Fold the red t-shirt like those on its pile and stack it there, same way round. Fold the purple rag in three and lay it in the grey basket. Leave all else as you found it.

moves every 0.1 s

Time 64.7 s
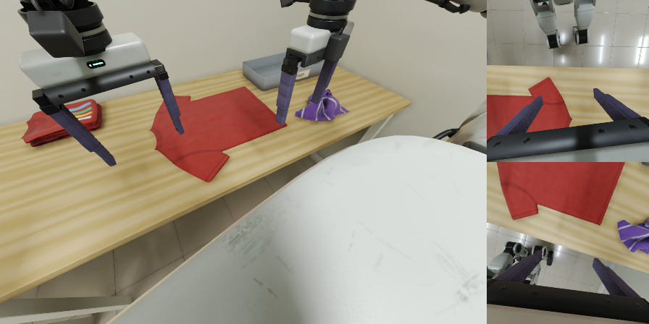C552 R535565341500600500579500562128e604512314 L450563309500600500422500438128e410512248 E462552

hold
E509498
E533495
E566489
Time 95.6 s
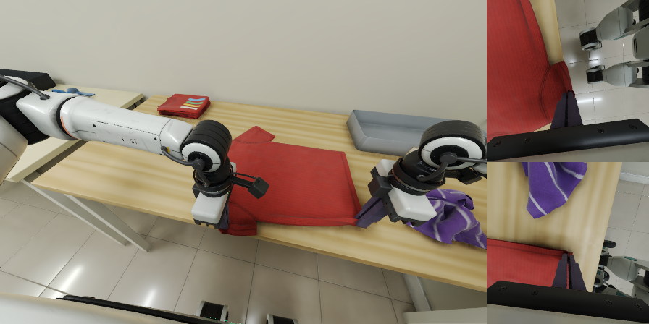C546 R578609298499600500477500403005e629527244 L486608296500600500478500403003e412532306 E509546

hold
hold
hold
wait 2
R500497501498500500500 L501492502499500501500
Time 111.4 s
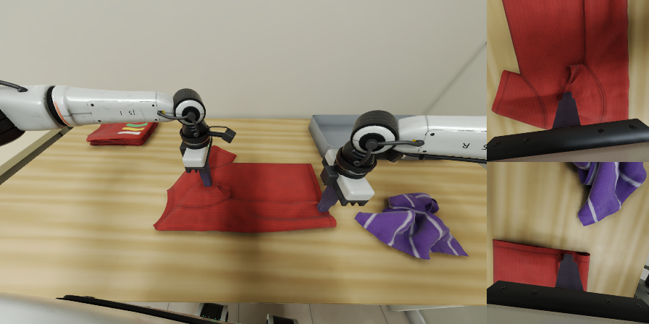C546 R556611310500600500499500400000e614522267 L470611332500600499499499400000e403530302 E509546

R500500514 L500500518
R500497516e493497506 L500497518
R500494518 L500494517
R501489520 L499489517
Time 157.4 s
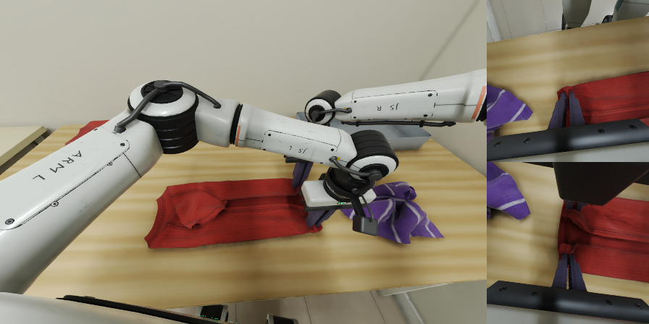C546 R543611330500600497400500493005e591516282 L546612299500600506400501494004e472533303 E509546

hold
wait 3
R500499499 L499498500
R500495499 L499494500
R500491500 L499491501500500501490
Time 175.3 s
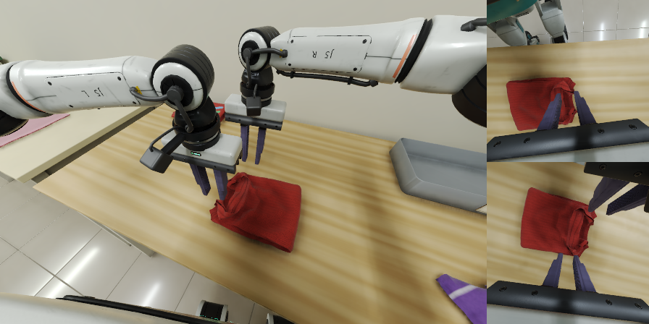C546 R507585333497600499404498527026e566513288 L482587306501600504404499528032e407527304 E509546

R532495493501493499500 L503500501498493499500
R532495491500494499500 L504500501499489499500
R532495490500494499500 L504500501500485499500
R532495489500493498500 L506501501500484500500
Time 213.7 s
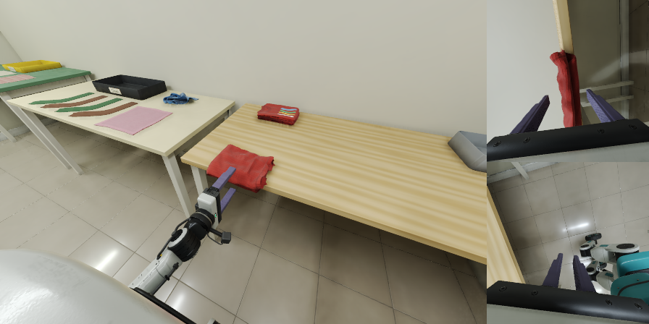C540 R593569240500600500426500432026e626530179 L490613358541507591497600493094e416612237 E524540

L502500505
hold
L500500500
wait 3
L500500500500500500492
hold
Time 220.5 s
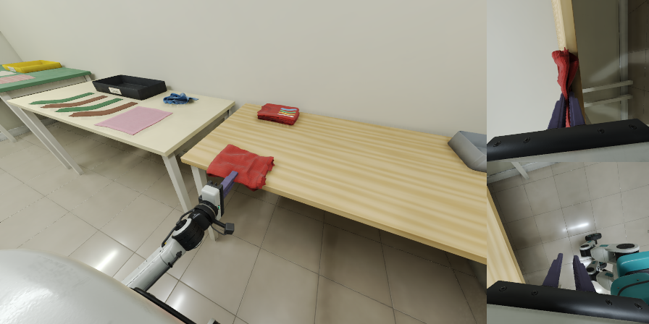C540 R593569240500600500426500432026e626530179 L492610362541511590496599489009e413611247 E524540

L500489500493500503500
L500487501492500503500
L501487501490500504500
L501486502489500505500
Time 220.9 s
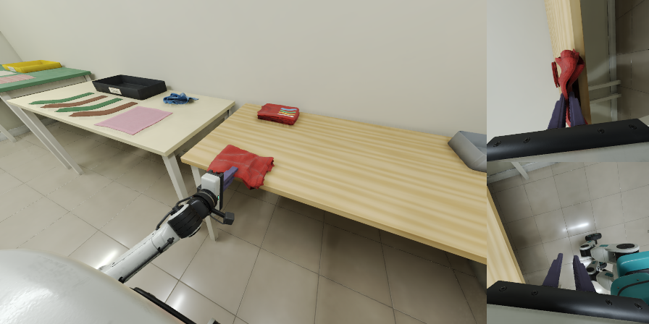C540 R593569240500600500426500432026e626530179 L492605362540525588491597477009e406607260 E524540

L502485502488500505500
L502484503488501505500e503489540
L502485503489501505500e506488539
L501486503489500505500
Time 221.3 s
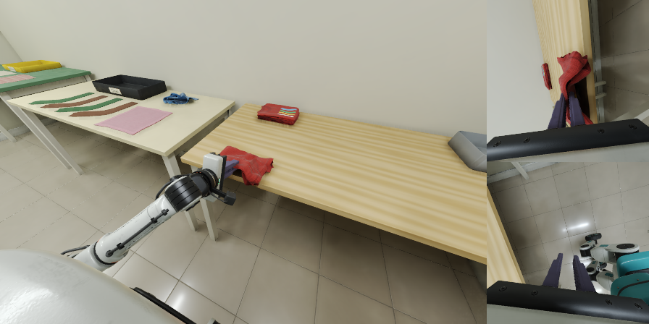C540 R593569240500600500426500432026e626530179 L493599363538540583484592463009e407603277 E524540

L501487503490500505500
L501487503490500505500
L501487503490500505500
L502487504490500504500
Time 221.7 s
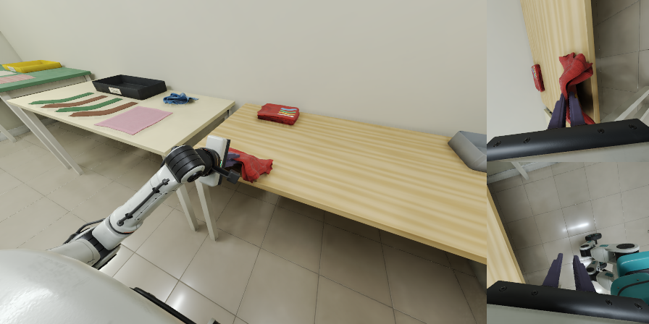C540 R593569240500600500426500432026e626530179 L493593365534557575476582448009e415599291 E524540

L502487504490500504500
L501488504489500505500
L501488503489500505500
L502488503490500505500
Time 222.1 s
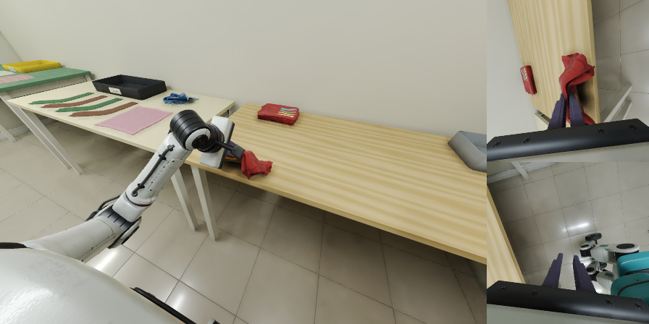C540 R593569240500600500426500432026e626530179 L494587366530571564471571436009e424592303 E524540

L502489503490500504500e517480522
L502489503490500504500e512476522
L501489503490500505500e508473522
L501490504490500505500e506471520
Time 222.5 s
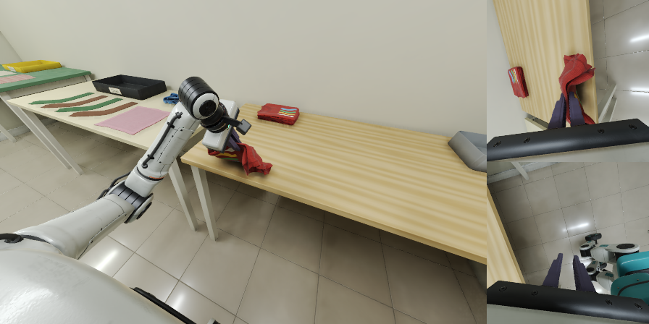C540 R593569240500600500426500432026e626530179 L495582368524581553466558426008e430582313 E524540

L502490504490500504500e506471518
L502490504490500504500e506472516
L502490503490500504500e507472514
L502490503491500504500e506469513
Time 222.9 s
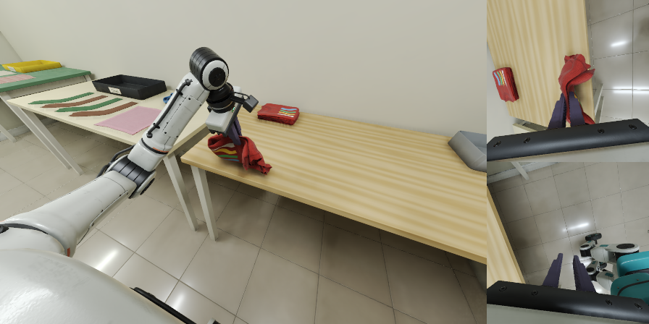C540 R593569240500600500426500432026e626530179 L496578369518590540463544418008e433569320 E524540

L501490502490501504500e503466512
L501491502490501504500e503467510
L501491502491500504500e505469508
L501492502492500504500e505472506
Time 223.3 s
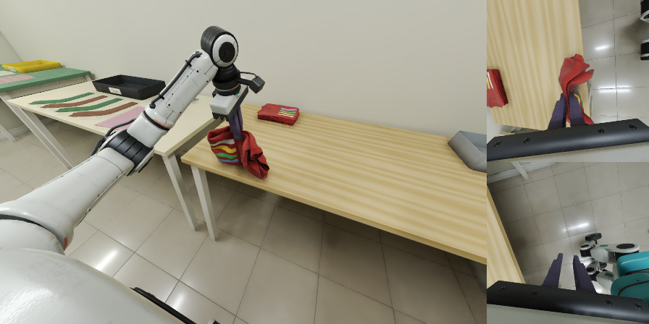C540 R593569240500600500426500432026e626530179 L496574370512596526460529413008e435555324 E524540

L501492502493500503500e506474505
L502492502493500503500e508477503
L501492502493500503500e509479502
L501492502494500503500e510478502
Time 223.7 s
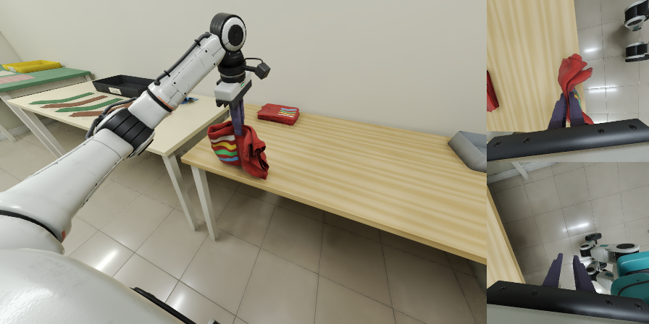C540 R593569240500600500426500432026e626530179 L497571371507599515459517410008e439544326 E524540

L501493502494500503500e509479501
L501493501494501503500e511478500
L500494501493500503500e512479499
L500494500493500503500e512478498
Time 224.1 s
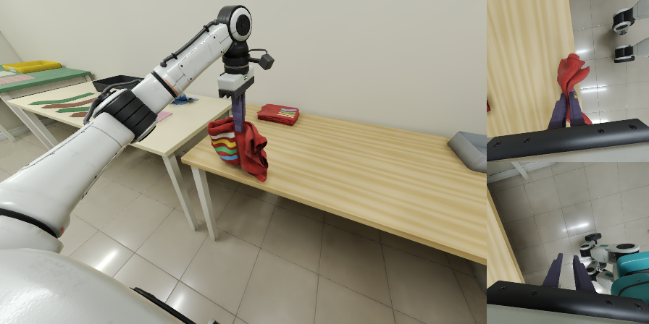C540 R593570240500600500426500432026e626531179 L497569372503600507458507409008e443535326 E524540

L500493500494500502500e512480498
L500495501497500501500
hold
L500500500
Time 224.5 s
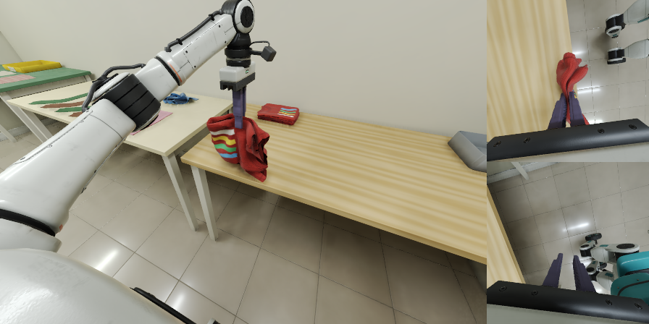C540 R593569240500600500426500432026e626530179 L497566372501600500459500409008e447529325 E524540

hold
hold
hold
hold
hold
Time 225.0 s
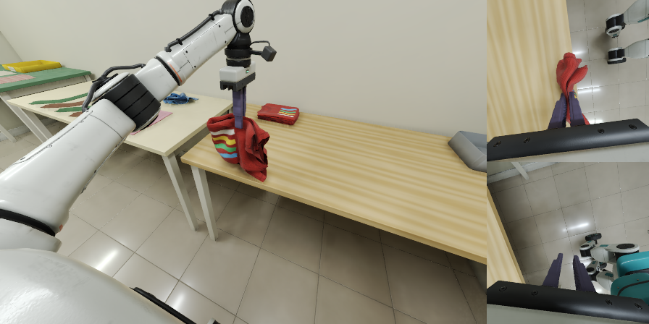C540 R593569240500600500426500432026e626530179 L497566372501600500459500409008e447529325 E524540

hold
hold
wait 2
L501493502502500499500
L502487504505500498500e492494498
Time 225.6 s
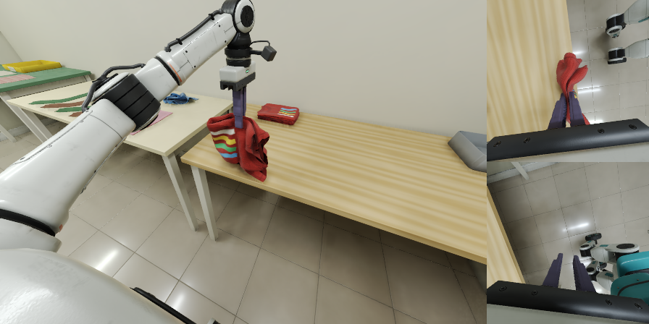C540 R593569240500600500426500432026e626530179 L497565373501600501459502409008e446529325 E524540

L502485505507500497500e489492499
L502487506507500497500e492495500
L504490508506500497500
L504493509506500497500
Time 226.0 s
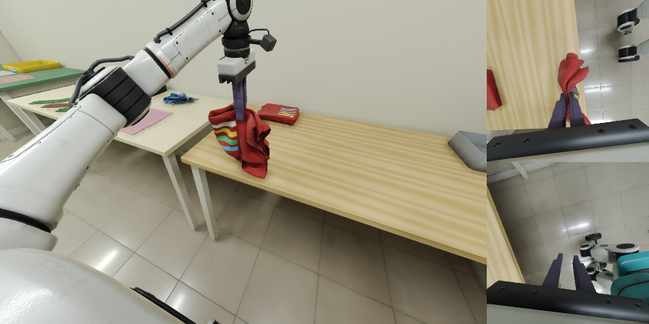C540 R593569240500600500426500432026e626530179 L498560375505599511459512410008e443527325 E524540

L505496511507500497500
L506498514508500496500
L508500517508500496500
L509500519508500497500
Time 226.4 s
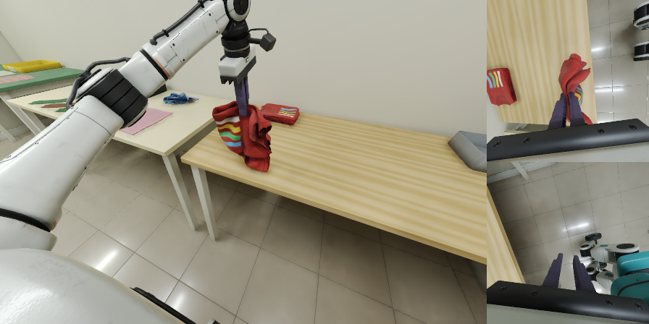C540 R593569240500600500426500432026e626530179 L501558381511597523460525412008e441528325 E524540

L509500521508500497500
L509499522508500497500
L509499520508500496500
L509499518508500496500
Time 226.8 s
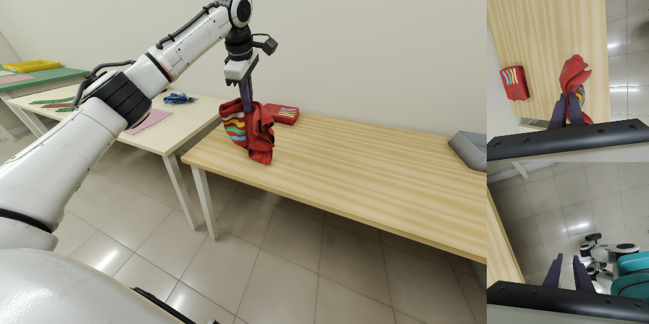C540 R593569240500600500426500432026e626530179 L505558390515593533462537415008e443529325 E524540

L506499514508500496500
L504500509507500497500
L502502505506500498500
L501505501504500498500
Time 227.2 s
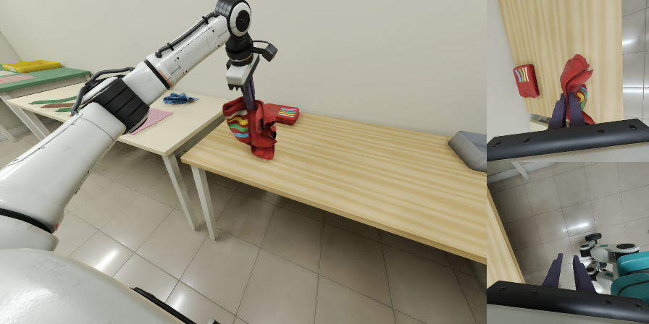C540 R593569240500600500426500432026e626530179 L507559395519588543463547420008e440532326 E524540

L499509499503500498500
L498513498e488507500
L499515497502500499500
L499516497502500499500
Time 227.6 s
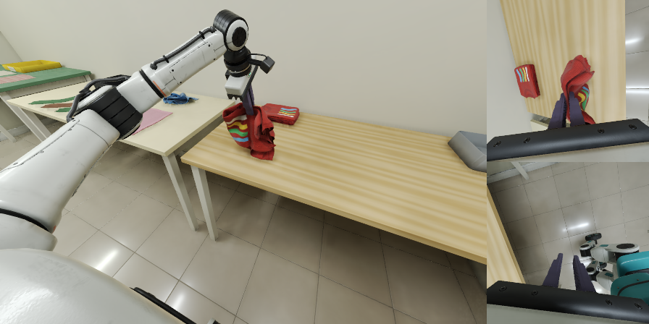C540 R593569240500600500426500432026e626530179 L507564394521586546465550421008e435535326 E524540

L499517497502500499500
L498515496502500499500
L498513495503500499500
L498512495505500498500
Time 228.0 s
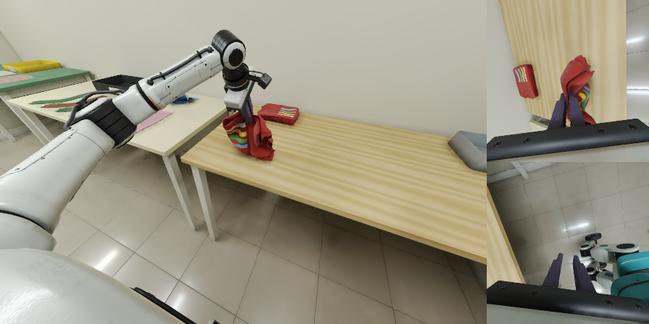C540 R593569240500600500426500432026e626530179 L506571392522584549465554423008e430540325 E524540

L497512494505500497500
L496511493505500497500
L496511491505500498500
L496511490505500498500
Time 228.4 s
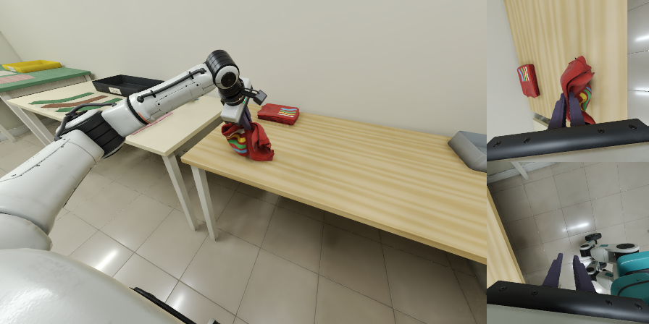C540 R593569240500600500426500432026e626530179 L505576389525579555468561427008e422546323 E524540

L496511490505500498500
L495511489505501498500
L495511489505501498500
L495512490505500497500e484504493
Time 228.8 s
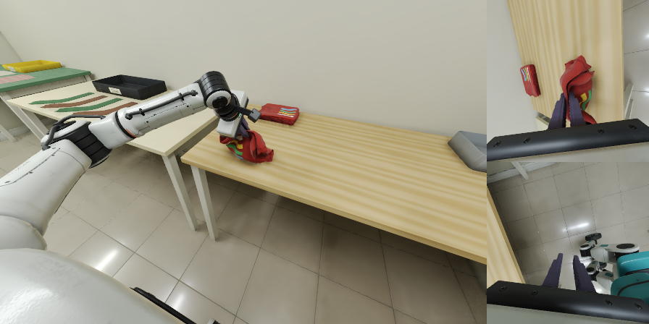C540 R593569240500600500426500432026e626530179 L503580385528575560469566432008e415550320 E524540

L495512490506499497500e483505492
L495511490506500497500
L496512490506500497500
L496512490506500497500
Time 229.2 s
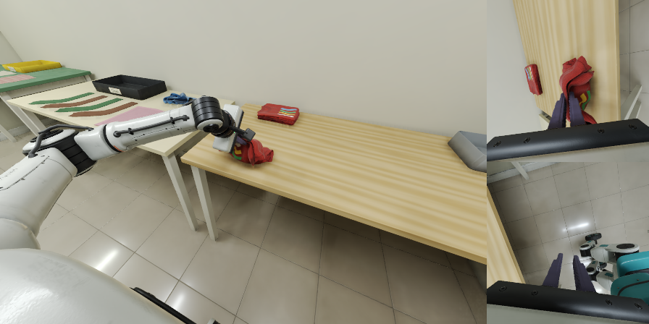C540 R593569240500600500426500432026e626530179 L500586380531567567473574439008e408553317 E524540

L495512489506500497500
L494511489507500498500
L495512489507500498500
L496511489506500497500
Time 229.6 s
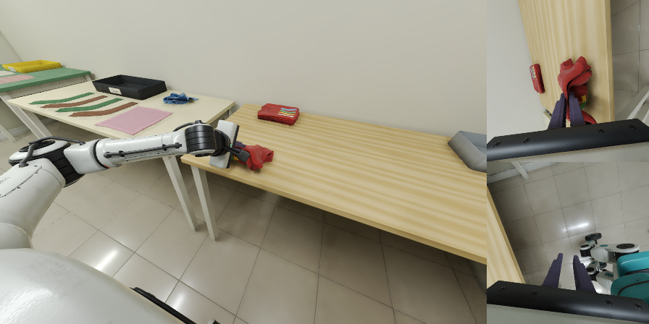C540 R593569240500600500426500432026e626530179 L498591375533559574476581446008e402557313 E524540

L497506493
hold
hold
L500501500
hold
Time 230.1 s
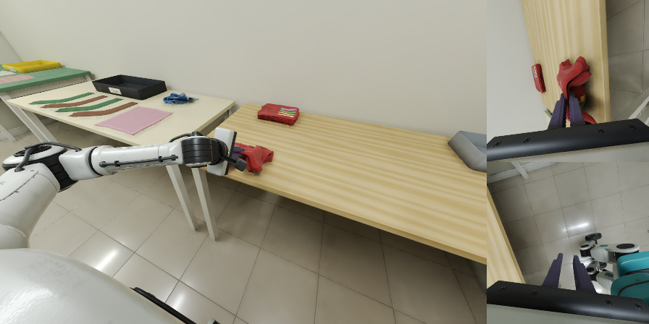C540 R593569240500600500426500432026e626530179 L497593373534556575477583448008e400558311 E524540

L500500500
hold
hold
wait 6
L498503497503500499500
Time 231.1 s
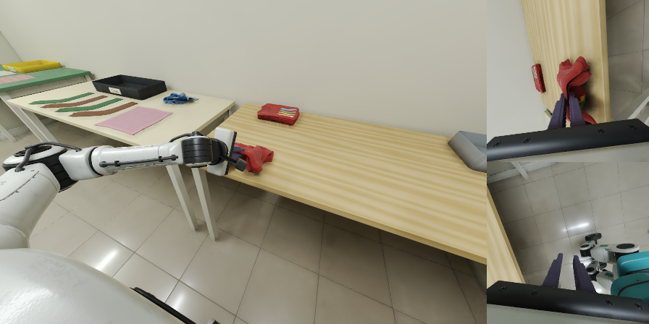C540 R593569240500600500426500432026e626530179 L497593373534556575477583449008e400558311 E524540

L496507494505500498500
L495508493506500497500e491511490
L495507493506500497500e492513489
L495507493506500498500e492511490
